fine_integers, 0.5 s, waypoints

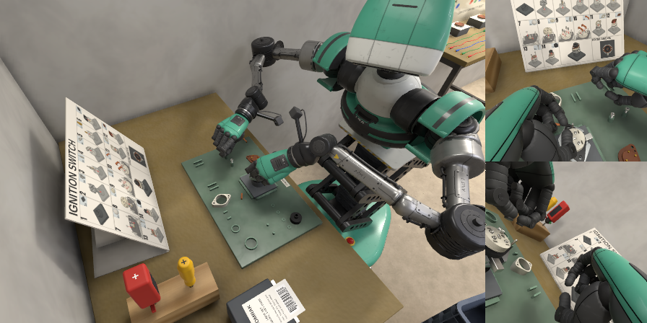R 598 -120 90, 59 14 -79, 64 51 57, 2, tips 17 34 106, 18 60 108, 6 43 74, -9 40 66, -22 39 59. L 534 -17 104, -2 -56 -83, -100 4 0, 0, tips 18 -36 107, 18 -58 108, 7 -43 73, -10 -40 66, -22 -40 59. Base. Camera 851 440 745, -34 -58 -74, -87 50 0
59786,-12016,9039,12198,22838,5790,244,1748,3422,10608,1835,5994,10763,642,4338,7412,-945,3995,6566,-2157,3924,5925,53366,-1743,10354,18456,-19144,5578,0,1761,-3620,10667,1846,-5780,10773,660,-4294,7309,-998,-3997,6593,-2170,-4017,5852,0,0,0

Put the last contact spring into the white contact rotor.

59783,-12003,9056,12199,22841,5795,253,1749,3414,10609,1830,6004,10761,637,4343,7475,-946,3995,6573,-2147,3931,5927,53305,-1528,10284,23039,-17132,4502,0,1766,-3655,10628,1805,-5730,10773,660,-4398,7469,-1009,-4014,6586,-2076,-3951,5994,-1,0,0
